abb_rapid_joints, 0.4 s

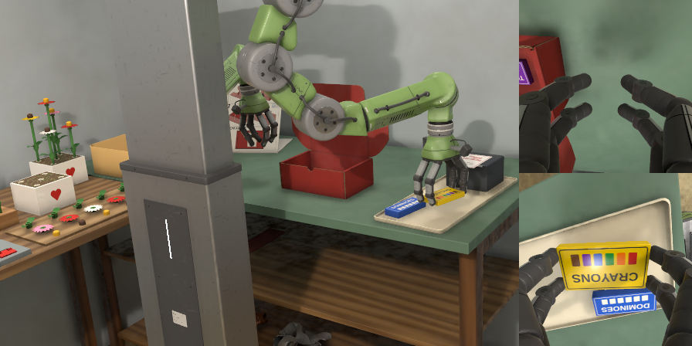R joints 33 -27 57 69 137 122 -58, 373 -391 66, 0 -1 -100, -95 30 -1, 90, tips 19 -55 147, 18 51 147, -18 52 147, -18 -54 146. L joints 8 -30 58 83 136 134 34, 430 224 130, 10 -7 -99, 1 100 -7, 30, tips 18 23 147, 18 -23 147, -18 -23 147, -18 23 146. Torso joints 766. Base. Camera -1084 -1077 629, 72 63 -29, 63 -77 -9
T_ROB_R: MoveAbsJ [33.3,-26.8,56.9,69.3,137.4,122.4,-57.9], vmax, fine, tool0;
T_ROB_R: g_MoveTo 90.0;
T_ROB_R: Set_thumb [18.6,-54.5,146.7];
T_ROB_R: Set_index [18.4,51.5,146.6];
T_ROB_R: Set_middle [-18.4,52.1,146.6];
T_ROB_R: Set_ring [-18.4,-53.9,146.3];
T_ROB_L: MoveAbsJ [8.0,-29.7,57.5,83.2,135.6,133.6,33.7], vmax, fine, tool0;
T_ROB_L: g_MoveTo 30.2;
T_ROB_L: Set_thumb [18.1,23.3,146.9];
T_ROB_L: Set_index [18.4,-22.9,146.7];
T_ROB_L: Set_middle [-18.4,-23.0,146.7];
T_ROB_L: Set_ring [-18.4,22.6,146.4];
Set_torso [766.1];
Set_base [0.0,0.0,0.0];

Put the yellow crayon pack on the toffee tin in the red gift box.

T_ROB_R: MoveAbsJ [25.4,-31.4,64.2,74.8,127.7,137.5,-43.0], vmax, fine, tool0;
T_ROB_R: g_MoveTo 74.9;
T_ROB_R: Set_thumb [18.6,-44.9,147.1];
T_ROB_R: Set_index [18.4,35.0,146.2];
T_ROB_R: Set_middle [-18.4,37.5,146.8];
T_ROB_R: Set_ring [-18.4,-37.4,146.2];
T_ROB_L: MoveAbsJ [8.0,-29.6,57.5,83.1,135.6,133.6,33.7], vmax, fine, tool0;
T_ROB_L: g_MoveTo 30.4;
T_ROB_L: Set_thumb [18.1,23.3,146.1];
T_ROB_L: Set_index [18.4,-23.4,146.3];
T_ROB_L: Set_middle [-18.4,-23.2,146.3];
T_ROB_L: Set_ring [-18.4,23.0,146.5];
Set_base [-0.1,0.1,0.0];
